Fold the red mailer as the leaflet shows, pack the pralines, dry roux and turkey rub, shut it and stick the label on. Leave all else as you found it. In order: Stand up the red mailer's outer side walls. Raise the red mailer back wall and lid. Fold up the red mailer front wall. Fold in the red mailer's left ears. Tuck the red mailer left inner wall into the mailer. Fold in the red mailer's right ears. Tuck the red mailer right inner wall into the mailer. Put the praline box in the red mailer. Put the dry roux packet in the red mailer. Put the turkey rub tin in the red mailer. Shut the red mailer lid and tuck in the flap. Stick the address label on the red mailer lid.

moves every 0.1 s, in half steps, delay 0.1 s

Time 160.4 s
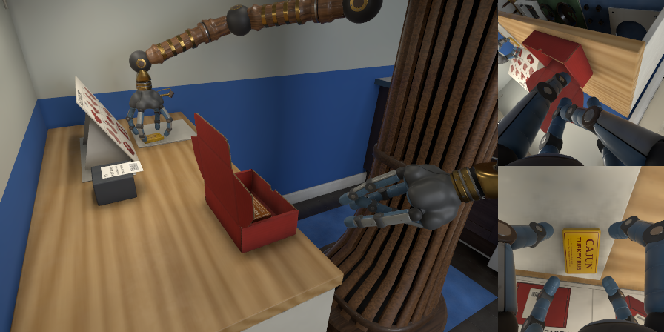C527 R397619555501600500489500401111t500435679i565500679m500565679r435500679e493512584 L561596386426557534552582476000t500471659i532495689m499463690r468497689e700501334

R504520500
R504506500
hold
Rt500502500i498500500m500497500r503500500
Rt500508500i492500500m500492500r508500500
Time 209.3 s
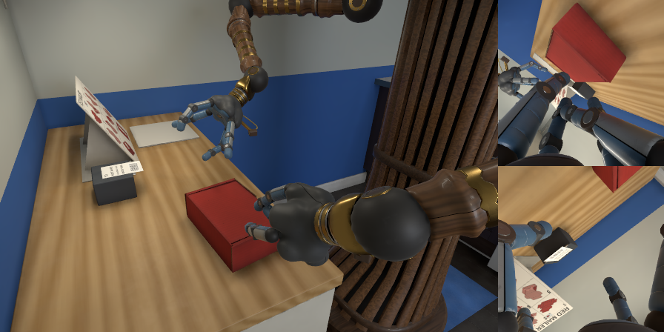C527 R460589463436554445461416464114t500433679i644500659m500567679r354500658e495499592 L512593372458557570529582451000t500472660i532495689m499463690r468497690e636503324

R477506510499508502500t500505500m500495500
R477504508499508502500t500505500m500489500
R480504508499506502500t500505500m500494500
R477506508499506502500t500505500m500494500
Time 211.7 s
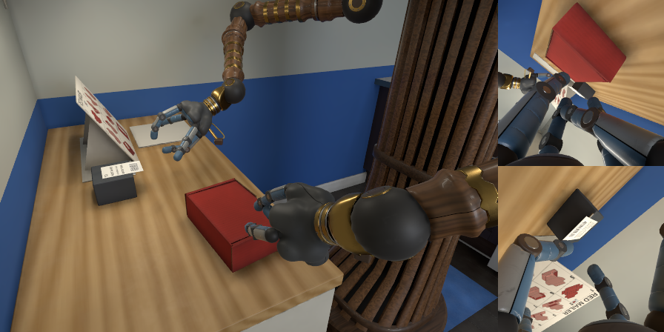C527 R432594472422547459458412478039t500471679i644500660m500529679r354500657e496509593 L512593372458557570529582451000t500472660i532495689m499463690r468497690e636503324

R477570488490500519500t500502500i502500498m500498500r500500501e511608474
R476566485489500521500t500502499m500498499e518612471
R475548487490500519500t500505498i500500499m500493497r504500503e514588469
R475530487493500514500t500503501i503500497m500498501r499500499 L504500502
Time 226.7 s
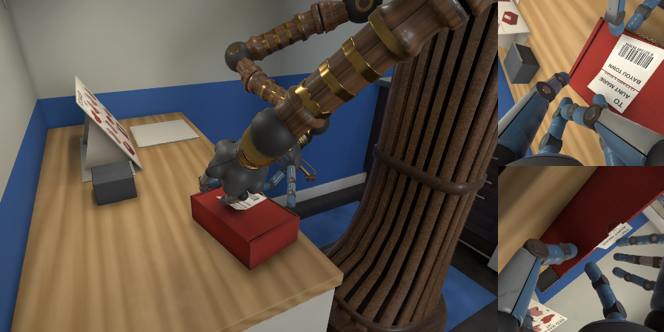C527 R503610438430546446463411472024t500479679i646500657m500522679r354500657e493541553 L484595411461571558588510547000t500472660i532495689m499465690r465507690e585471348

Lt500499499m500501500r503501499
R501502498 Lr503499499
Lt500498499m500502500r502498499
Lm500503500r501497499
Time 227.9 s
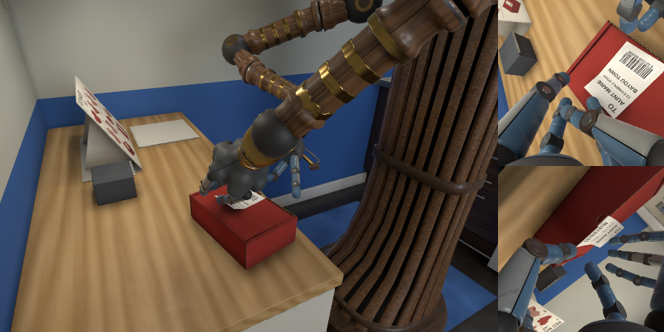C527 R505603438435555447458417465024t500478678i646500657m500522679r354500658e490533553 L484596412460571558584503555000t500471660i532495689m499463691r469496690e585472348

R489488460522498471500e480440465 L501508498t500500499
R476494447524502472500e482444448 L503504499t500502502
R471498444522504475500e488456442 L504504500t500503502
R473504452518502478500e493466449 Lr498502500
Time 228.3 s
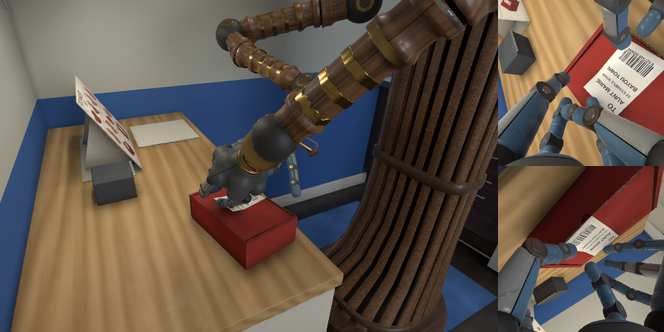C527 R503600430450575457443434451024t500478678i646500657m500522679r354500658e486521546 L484598411460571558584503555000t500473660i532495689m499464690r469496689e585474348

R481514467511502483500 Lt500501501
R491526484505500491500 Lt500498499
R498530495502500496500
R502526501 Lr500502500
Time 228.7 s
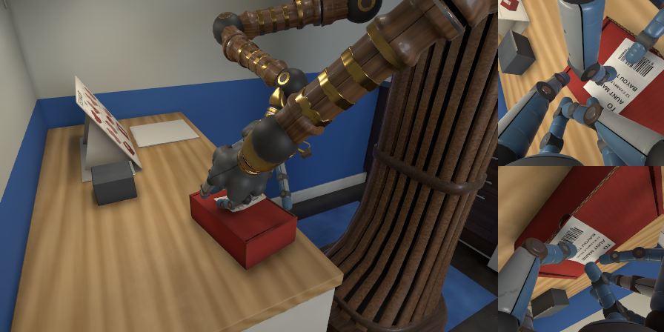C527 R498603422459585466435447446024t500478678i646500657m500522679r354500658e485517538 L484598411460571558584503555000t500474661i532495689m499465690r469496689e585474347

R504516502 Lr499503501
R500512500t500495503 Lt500500499
Rt500493504 L500502500r499503501
Rt500492505 L499502497t500499499r498504501
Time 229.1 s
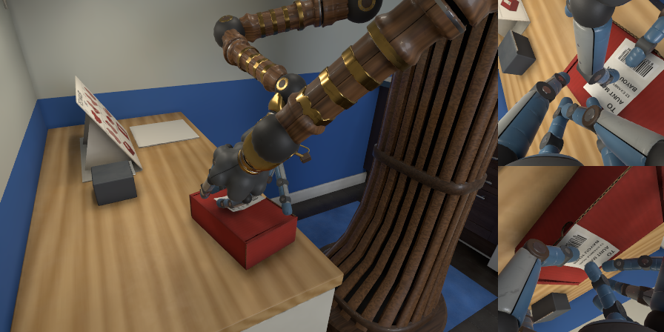C527 R499606422460585466434447446018t500484675i646500657m500522679r354500658e486519538 L484598411459571558584503555000t500473661i532495689m499465690r469495689e585474347

Rt500490506 L494502495
Rt500489507 L488500489r496502501
Rt500488507 L483500484r500499500
Rt500486507 L482502484r502498499
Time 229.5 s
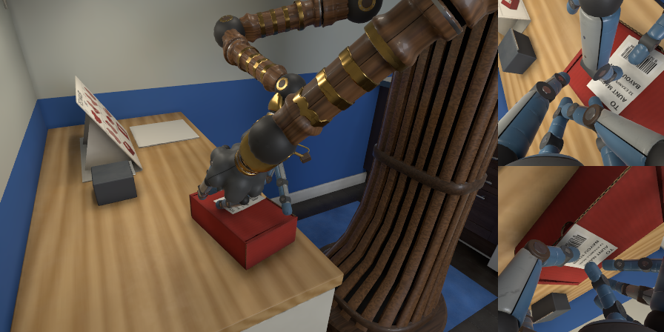C527 R499606422460585466434447446018t500484676i646500657m500522679r354500658e486519538 L482598410460571558584503555000t500474661i532495689m499465690r466499691e584474348

Rt500485507 L488502489
Rt500484507
Rt500483507
Rt500482507
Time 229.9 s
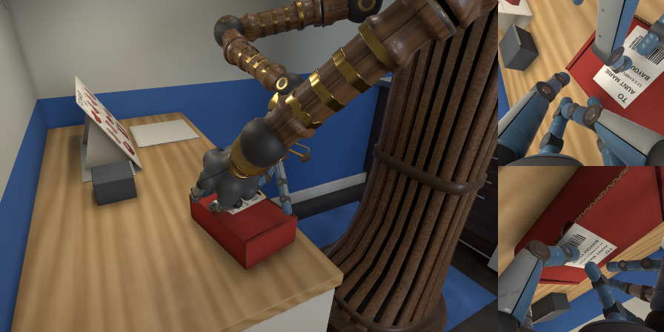C527 R499605422460585466434447446019t500484677i646500657m500522679r354500658e486519538 L480598407460571558584503555000t500474661i532495689m499465690r468497690e583475349

Rt500481508 L502500501
R501512503t500480508 L515494510
Rt500480508 L529486522500498500500
Rt500479508 L539492529
Rt500478508 L539504529
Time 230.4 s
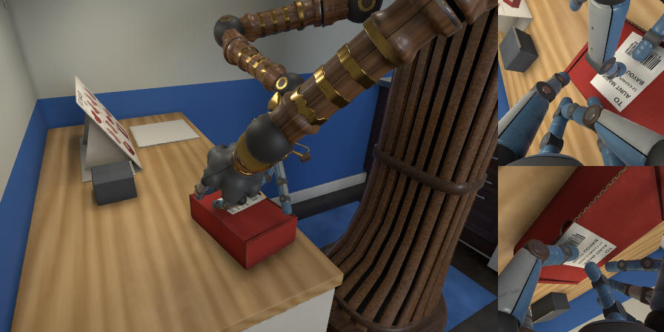C527 R498605422459585466434447446020t500482677i646500657m500522679r354500658e486519538 L482596410459571558583503555000t500474661i532495689m499465690r468497690e585473348

R503512504 L526520518
R504510505t500477509 L511534508
R509510509 L505530503
R517510516e500498500 L504518502
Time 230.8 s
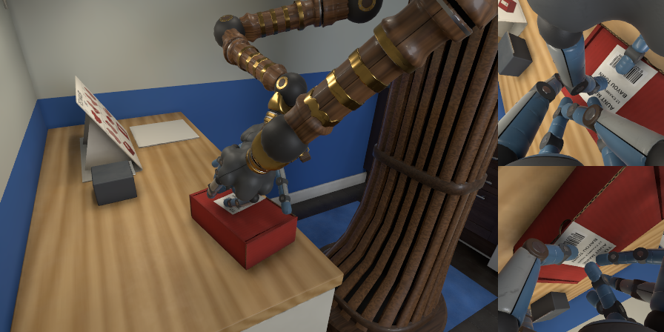C527 R498605422459585466435447446022t500481677i646500657m500522679r354500658e486519538 L488600414459571557583503556000t500474661i532495689m499465690r471497689e586475346

R520506517t500478508e499496502 Lr493499502
R518500517
R515492515498498504500 Lr490500503
R512484515494498508500t500484505 Lr488500503
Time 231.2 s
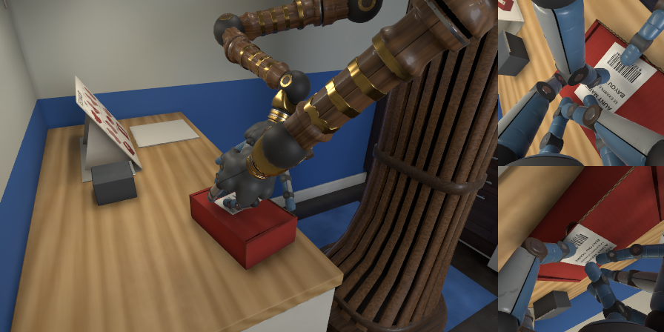C527 R501604424459585466435447446027t500475680i646500657m500522679r354500658e486518539 L488602413459571557583503556000t500474661i532495689m499465690r477496687e586476346

R515490528487498516500t500490503 Lr487500503
R521498541481498524500t500497501e505524537 Lr486500504
R522504548479498527500t500501500 Lr484500504
R519510546478498529500t500504499 Lr483500504
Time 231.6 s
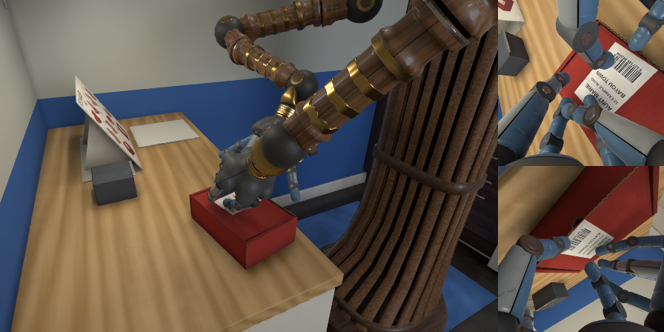C527 R504600429451576457442435451037t500465683i646500657m500522679r354500658e486520545 L488602413459571558583503556000t500474661i532495689m499465690r477497687e586476346

R512522542476498528500t500512496 Lr479500504
R507536538476498528500t500512496e519550542 Lr477500504
R501544528478498525500t500508497 Lr476500504
R499546515483498520500 L502508501r475500504
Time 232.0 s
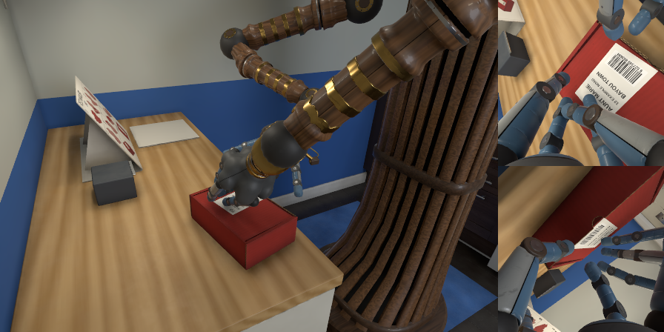C527 R505604438438556445458417463028t500475681i646500657m500522679r354500658e490531554 L488601414459571558583503556000t500474661i532495689m499465690r477496688e586476346

R494536503489498512500 Lr474500504
R489522494494500506500 Lr473500503
R492512494 Lr472500503
R497504496499500502500 Lr471500503
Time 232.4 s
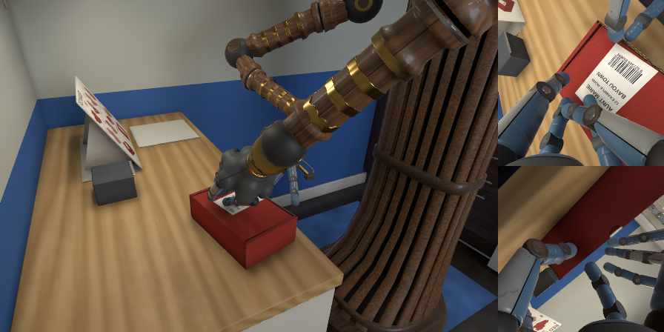C527 R503611439434545440467410470025t500478679i646500657m500522679r354500658e493539557 L488601414459571558583503556000t500474661i532495689m499465690r477496688e586476346

Lr470500503
Lr469500503
Lr470500504
L503506499r467500505
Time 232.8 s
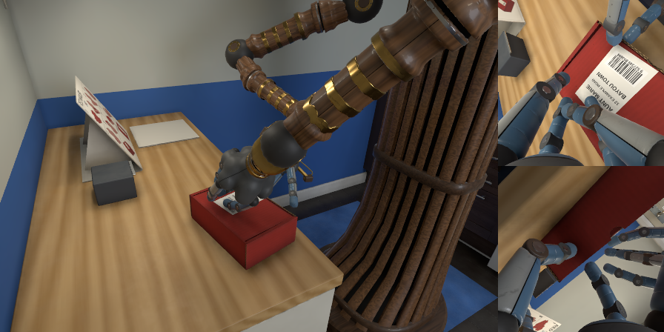C527 R503611438433544440468410471025t500478679i646500657m500522679r354500658e493539557 L488601414459571558583503555000t500474661i532495689m499465690r473496686e586476346

L504502500r465500505
L512504504r472500506
L519506510r466501505
L533508524r475503505
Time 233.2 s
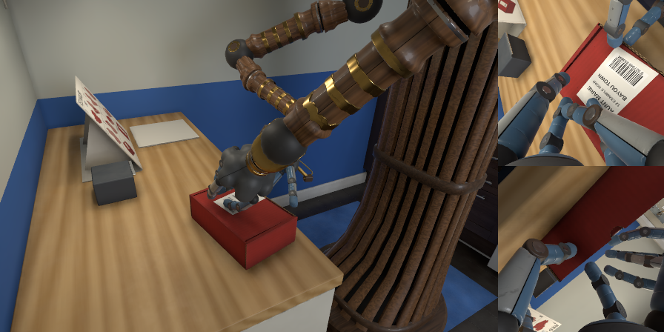C527 R503611438433544440468410471025t500478679i646500657m500522679r354500658e493539557 L488600415459571558583503555000t500474661i532495689m499465690r469494687e586475346

L544510537
L549510544r476506505
L547510543r477507505
L539508534r477508505
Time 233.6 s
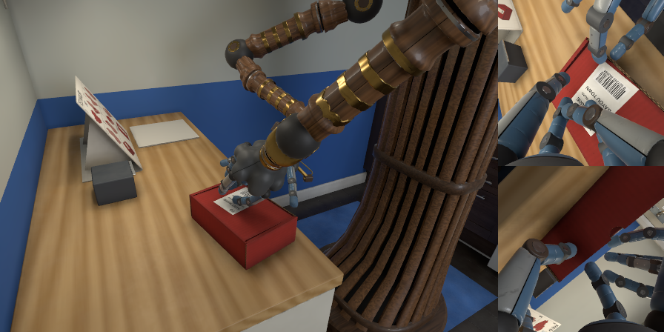C527 R503611438433544440468410471025t500478679i646500657m500522679r354500658e493539557 L495600421458571557583504556000t500474661i532495689m499465690r467490688e589474345

L526506523e490504506
R504500502 L514488512r476510504e486484513
R503498504m500501500 L509466505r478511503e492464516
R503480511502496496500e487464507 L505450491499502502500r484510502
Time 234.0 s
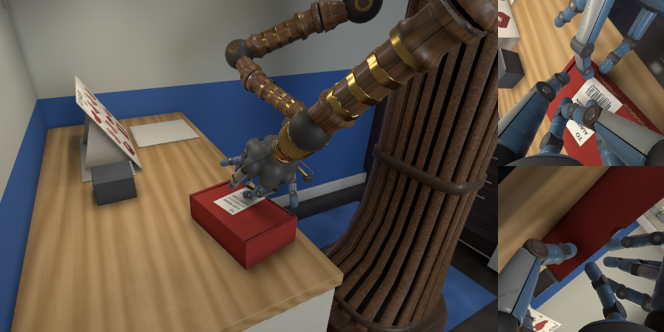C527 R503611438433544440468410471025t500478679i646500657m500522679r354500658e493539557 L501598426459571557583504556000t500474661i532495689m499465690r462494691e590472344

R502458517505492494500t500499499e479434518 L508446480497506505500r502503500
R494442511509484491500t500498499m500502500e474404532 L522456458493510512500r515497498
R484436501515476488500e478392550 L541472436489514521500r518494498
R472440492516474486500t500495500m500505500e483382545 L556482419488516523500r514496498
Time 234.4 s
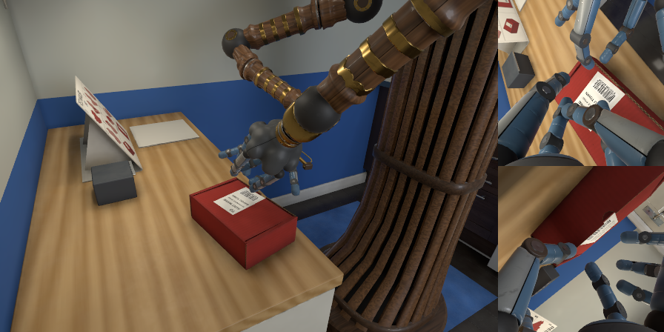C527 R502603440439549437466413465026t500477678i646500657m500523679r354500658e490528562 L503588421458571557585509552000t500474661i532495689m499465690r453501692e596462344

R467452489513472489500t500498500m500502500e484368526 L562486413489516521500r508498498
R455460483512470490500t500494500m500507500 L559486414487516520500r505499499
R443462479514468491500t500498500m500503500 L558486415486516522500
R436460484513466493500t500493500m500507500 L556484414485516524500
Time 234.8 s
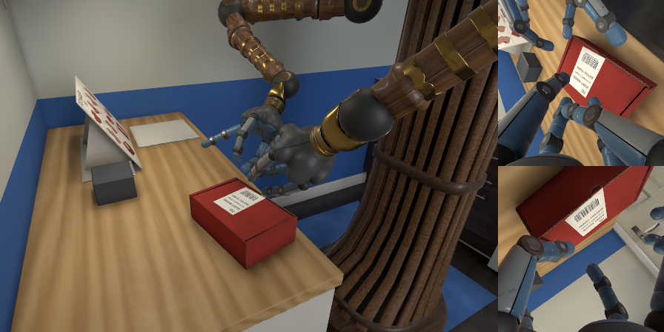C527 R495592438457560433468420449035t500473678i646500657m500527679r354500658e487501569 L515584402453569555587529540000t500474661i532495689m499465690r467497690e618461334

R432460491512464495500t500498500m500502500 L556484414487518525500
R428462498509462496500t500493500m500507500e516368470 L555484418488518523500
R426462499508462497500t500498500m500503500 L551486421486516522500
R420458501510464498500t500493500m500508500 L535492446490510515500
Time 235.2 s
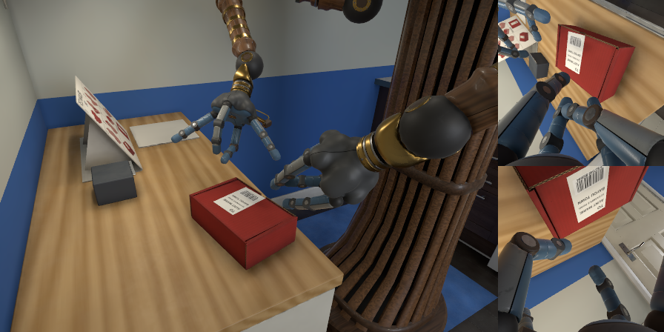C527 R481584435478568430480426435046t500467678i646500657m500532679r354500658e489471567 L527579383447566554584548524000t500474661i532495689m499465690r468496690e641463328

R414454500510464498500t500498500m500503500 L515498481
R423460500508464497500t500493500m500507500
R439470500508466497500t500498500m500503500e502470431
R465482502507478499500t500493500m500507500
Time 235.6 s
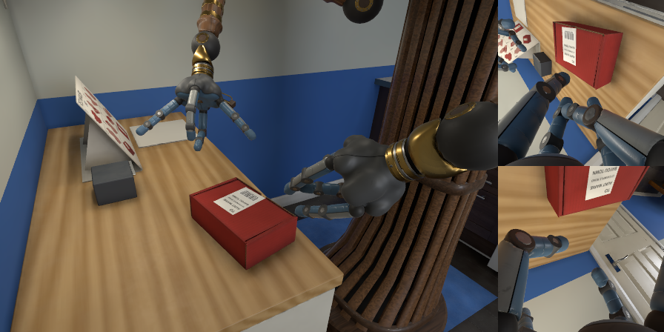C527 R465575435498572431499431428058t500461678i646500657m500538679r354500658e494451556 L531578376445564554582554518000t500474661i532495689m499465690r468496690e650464327

Rt500490500m500511500
Rt500485500m500515500
Rt500483500m500518500
Rt500483500m500518500
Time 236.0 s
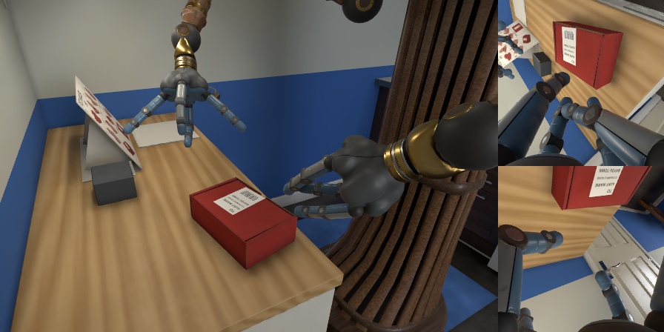C527 R461573435506575434506433426081t500449679i646500657m500550679r354500658e494449551 L531578376445564554582554518000t500474661i532495689m499465690r468496690e650464327

Rt500483500m500518500
Rt500483500m500518500
Rt500483500m500518500
Rt500483500m500519500
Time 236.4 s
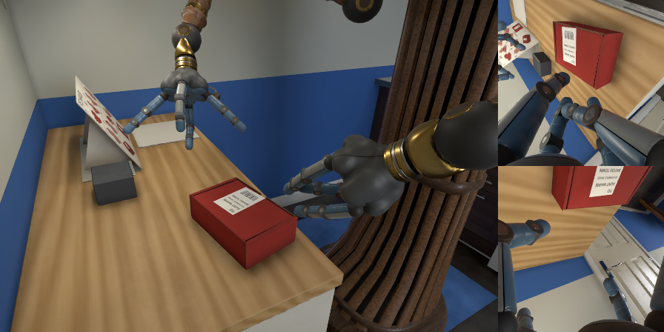C527 R460573435505575434505433426126t500427679i646500657m500572679r354500658e494449551 L531578376446564554582554518000t500474661i532495689m499465690r468496690e650464327

Rt500485500m500518500
Rt500484500m500518500
Rt500485501m500518500
Rt500487501m500514500
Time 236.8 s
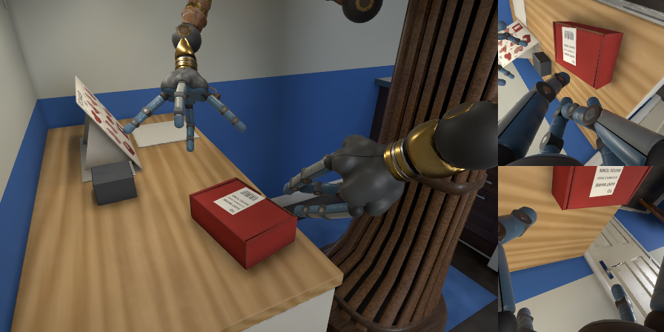C527 R460573435505575434505433426170t500406679i646500657m500595679r354500658e494449551 L531578376446564554582554518000t500474661i532495689m499465690r468496690e650464327

hold
Rt500495500m500503500
Rt500496499
Rt500498499
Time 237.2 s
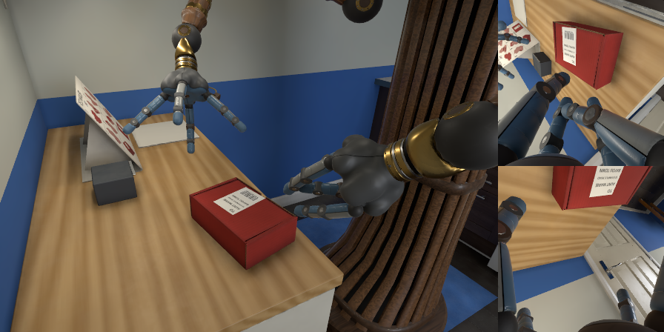C527 R460573435505574433505433426196t500392680i646500657m500610679r354500658e494449551 L531578376446564554582554518000t500474661i532495689m499465690r468496690e650464327

hold
hold
hold
hold
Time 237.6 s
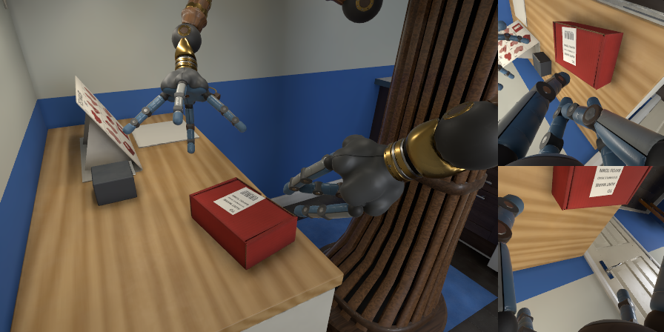C527 R460573435505574433505433426196t500390679i646500657m500610679r354500658e494449551 L531578376446564554582554518000t500474661i532495689m499465690r468496690e650464327

hold
hold
hold
hold
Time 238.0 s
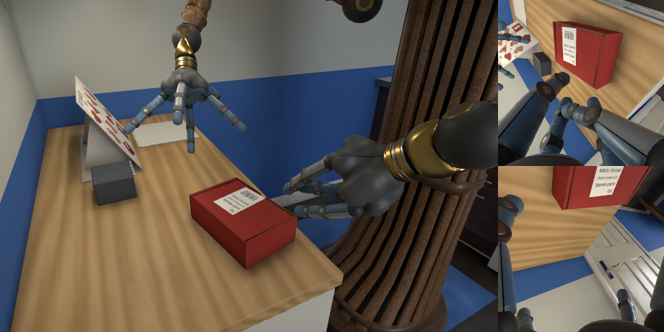C527 R460573435505574433505433426196t500390679i646500657m500610679r354500658e494449551 L531578376446564554582554518000t500474661i532495689m499465690r468496690e650464327

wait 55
Lm500502499
hold
hold
hold
hold
hold
hold
hold
Lt500499499
Lt500498499m500502500
hold
Lt500499499
Lt500498499m500502500
Lm500503500
Lt500499499
Lt500498498m501505499
Lm501504499
Lt500498498m500505499
Lm500504499
hold
Lt500499499
Lt500500499
Lm500503499
Lt500500499
Lt500499499
Lm500501500
Lt500498499
hold
hold
Lt500500499m500503499
hold
Lt500501500
Lt500499499
Lt500497499m500502500
hold
Lt500499499
Lt500498498
hold
Lt500499499
Lt500498498
hold
Lt500499499
hold
hold
Lt500499499
hold
hold
hold
Lt500500499
hold
hold
Lt500498498
hold
hold
Lt500498499
hold
hold
Lt500500499
hold
hold
Lt500498499
Lt500498498
Lt500498498
Lt500499499
done
